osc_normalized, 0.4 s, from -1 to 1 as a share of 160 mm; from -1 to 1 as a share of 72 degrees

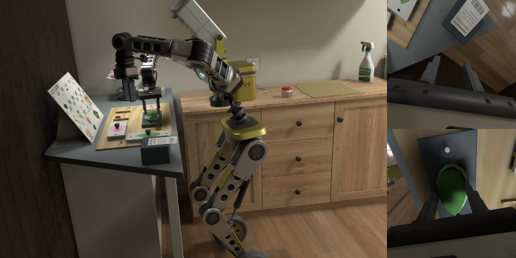R 344 -169 61, 0 0 -100, 100 -4 0, 55. L 466 281 267, 0 0 -100, -29 96 0, 46. Base. Camera 534 1754 645, -19 -92 -34, -97 23 -7

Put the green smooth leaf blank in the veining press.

[0.025, -0.008, -0.061, 0.000, 0.000, 0.000, 0.05, 0.000, 0.000, 0.000, 0.000, 0.000, 0.000, 0.16, 0.000, 0.000, 0.000]
